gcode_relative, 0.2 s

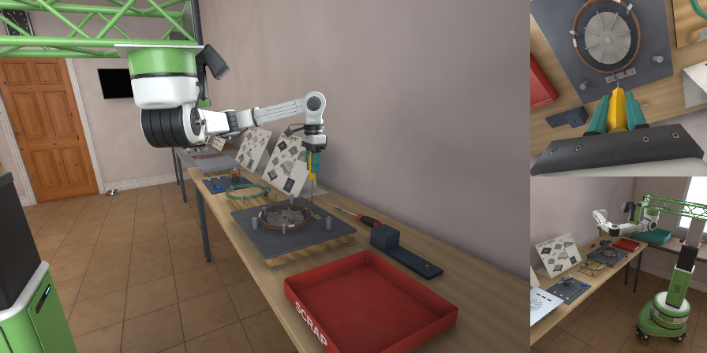R 789 101 228, -1 1 -100, 16 99 1, 27. Base. Camera 281 -658 479, 37 88 -29, 91 -40 -5

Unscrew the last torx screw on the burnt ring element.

G91 G1 X0.0 Y6.4 Z0.5 A-0.4 B0.1 C-23.7 S0.5
